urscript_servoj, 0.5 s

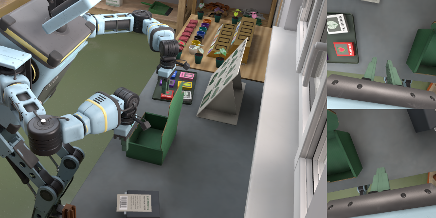R joints 116 47 -86 111 87 -92 65, 485 -211 132, 1 0 -100, -2 -100 0, 0. L joints 118 48 -87 103 88 -91 50, 517 245 133, 0 0 -100, -9 -100 0, 25. Torso joints 358. Base. Camera 862 -1343 1108, -18 81 -55, 96 26 8
servoj([2.0241, 0.8149, -1.4995, 1.9379, 1.5110, -1.5990, 1.1386]) # right
rq_move(255) # right
servoj([2.0513, 0.8381, -1.5265, 1.8044, 1.5329, -1.5842, 0.8768]) # left
rq_move(197) # left
set_torso([0.358])
set_base([0.000, 0.000, 0.0000])

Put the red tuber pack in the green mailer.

servoj([2.0225, 0.8307, -1.4961, 1.9428, 1.5194, -1.6034, 1.1276]) # right
servoj([2.0382, 0.9438, -1.5075, 1.8203, 1.5368, -1.5887, 0.4373]) # left
rq_move(85) # left
set_base([0.000, 0.000, 0.0004])
